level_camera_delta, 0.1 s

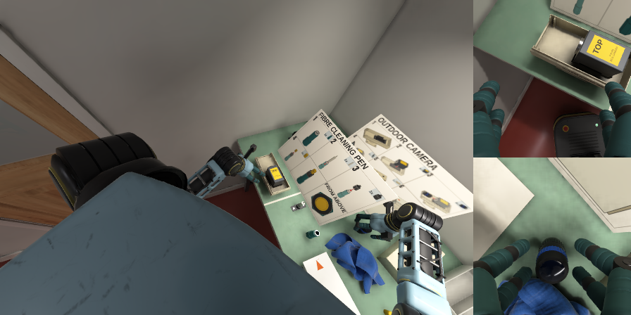R 530 707 88, 0 100 0, 89 0 -45, 48, tips 19 -32 131, 19 32 131, -19 32 131, -19 -32 131. L 51 601 314, 36 87 35, 70 0 -72, 112, tips 19 66 131, 19 -66 131, -19 -66 131, -19 66 131. Base. Head 39 59. Camera 750, 0 85 52, 100 0 0

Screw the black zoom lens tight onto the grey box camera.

R500500500500500500491t500505500i500494500m500494500r500506500 L500500500i500500500m500500500 B500500500
